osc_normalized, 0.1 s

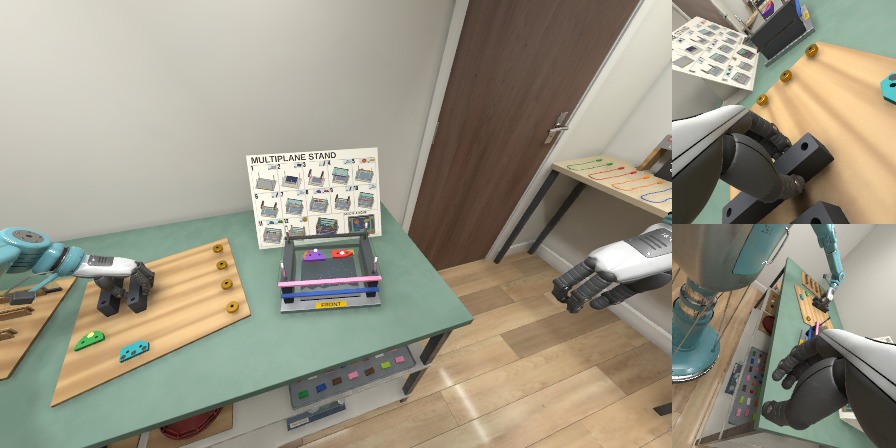R 383 -369 232, 0 0 -100, -3 100 0, 26, tips 16 26 125, 24 67 126, 6 68 126. L 468 549 38, 0 0 -100, -56 83 0, 21, tips 15 -28 125, 24 -64 126, 7 -64 126. Base. Head 4 39. Camera 152 6 557, 77 6 -63, 7 -100 0

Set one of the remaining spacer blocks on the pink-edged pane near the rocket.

[0.000, 0.000, 0.000, 0.000, 0.000, 0.000, 0.45, 0.000, 0.000, 0.000, 0.000, 0.000, 0.000, 0.000, 0.000, 0.000, 0.000, 0.000, 0.000, 0.000, 0.000, 0.000, 0.87, 0.006, -0.050, -0.010, -0.006, 0.020, -0.011, -0.006, 0.008, -0.010, 0.000, 0.000, 0.000, 0.000, 0.000]
